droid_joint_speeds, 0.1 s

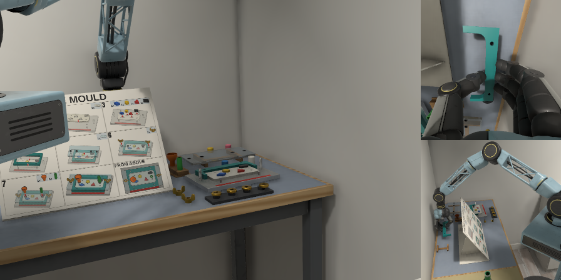R joints 4 65 34 80 -43 47 -5, 816 235 853, 2 2 -100, 65 76 3, 17, tips 0 -22 175, 30 18 178, 0 18 178, -30 18 178. Torso joints 592. Camera -428 -617 1198, 90 39 -21, 39 -92 -5

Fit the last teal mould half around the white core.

[0.16, -0.05, 0.03, -0.21, 0.13, 0.30, -0.26, 0.99, 0.000, 0.000, 0.000, 0.000, 0.000, 0.000, 0.000, 0.000, 0.000, 0.000, 0.000, 0.000, 0.001]
